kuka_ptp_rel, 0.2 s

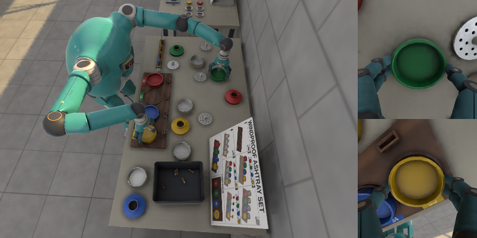R joints 120 103 -104 127 96 -72 151, 392 -348 44, 1 0 -100, -26 -97 0, 97, tips 0 -59 146, 12 55 147, -12 55 146. L joints 104 38 -63 44 -100 93 -158, 675 188 29, 0 1 -100, -100 9 0, 97, tips 0 60 145, 12 -53 146, -12 -54 146. Torso joints 399. Base. Camera 701 -698 992, -16 45 -88, 95 31 -1

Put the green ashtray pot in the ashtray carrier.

R: PTP_REL {A1 0.10, A2 0.07, A3 0.11, A4 0.01, A5 0.13, A6 -0.18, A7 -0.04}
R: GRIP(99.1)
R: SET_thumb({thumb_x 0.0, thumb_y -8.2, thumb_z -1.1})
R: SET_index({index_x 0.0, index_y 8.1, index_z -0.9})
R: SET_middle({middle_x 0.0, middle_y 8.1, middle_z -1.0})
L: PTP_REL {A1 0.52, A2 2.72, A3 0.68, A4 8.69, A5 1.19, A6 2.92, A7 4.73}
L: GRIP(82.0)
L: SET_thumb({thumb_x 0.0, thumb_y -2.1, thumb_z 0.0})
L: SET_index({index_x 0.0, index_y 1.0, index_z 0.0})
L: SET_middle({middle_x 0.0, middle_y 2.0, middle_z 0.0})
